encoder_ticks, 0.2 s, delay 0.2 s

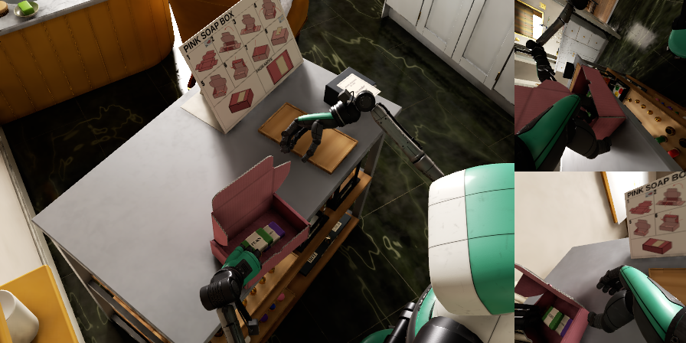R joints 35 30 4 93 74 -77 26, 588 -223 891, -7 83 -56, 100 2 -9, 47, tips 15 16 124, 21 77 125, 4 77 125, -12 79 121, -27 80 109. L joints 35 31 -24 106 66 -76 -76, 529 100 788, 45 -8 -89, 18 98 1, 53, tips 15 -22 124, 21 -88 125, 4 -91 125, -13 -80 122, -27 -85 109. Torso joints 178. Base. Camera 172 475 1904, 36 -47 -81, -80 -60 -1
2444,2385,2097,3111,2889,1171,2341,47,15,16,124,21,77,125,4,77,125,-12,79,121,-27,80,109,2450,2401,1774,3258,2799,1185,1180,53,15,-22,124,21,-88,125,4,-91,125,-13,-80,122,-27,-85,109,178,0,0,2048

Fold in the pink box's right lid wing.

2444,2385,2096,3110,2889,1171,2341,47,15,16,125,21,77,125,4,77,125,-12,79,121,-28,81,109,2454,2401,1771,3256,2796,1183,1181,43,15,-23,124,21,-79,125,4,-83,125,-13,-72,122,-28,-91,109,178,0,0,2048
